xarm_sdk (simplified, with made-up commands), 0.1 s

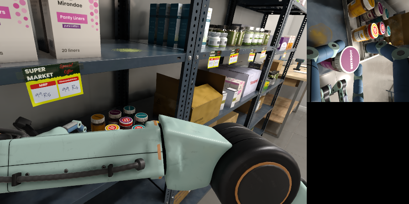R 509 327 990, 58 -63 -51, -45 -78 44, 47, tips 0 -34 146, 22 13 145, -30 18 147. Base. Camera 104 416 1295, 72 -57 -40, -59 -80 8
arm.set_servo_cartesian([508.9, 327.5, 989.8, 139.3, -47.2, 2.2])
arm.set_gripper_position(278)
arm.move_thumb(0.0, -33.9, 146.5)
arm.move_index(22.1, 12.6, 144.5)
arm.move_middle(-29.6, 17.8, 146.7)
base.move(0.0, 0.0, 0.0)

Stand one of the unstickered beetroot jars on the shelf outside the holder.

arm.set_servo_cartesian([509.0, 327.5, 981.3, 139.7, -46.9, 1.8])
arm.set_gripper_position(189)
arm.move_thumb(0.0, -28.2, 145.2)
arm.move_index(22.2, 13.0, 144.6)
arm.move_middle(-23.0, 10.6, 144.2)
base.move(0.1, 0.0, 0.0)
